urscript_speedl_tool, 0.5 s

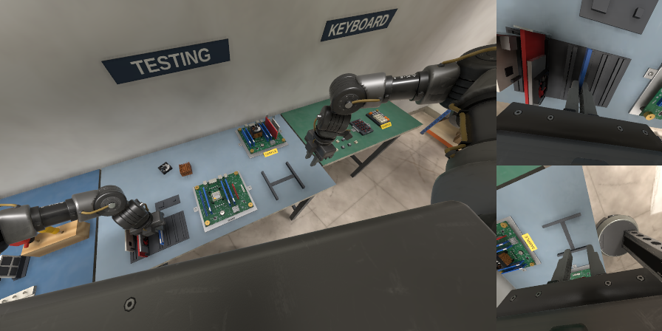R 252 545 382, 0 100 0, 33 0 -94, 28. L -387 753 163, 0 100 0, 92 0 40, 5. Base. Camera 813, 0 84 55, 100 0 0

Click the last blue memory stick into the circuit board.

speedl(in_tool([0.000, 0.000, 0.000, 0.00, 0.00, 0.00]), a=5) # right
rq_move(189) # right
speedl(in_tool([0.050, 0.204, -0.025, 0.00, 0.00, 0.02]), a=5) # left
rq_move(255) # left
set_base([0.000, 0.000, 0.000])
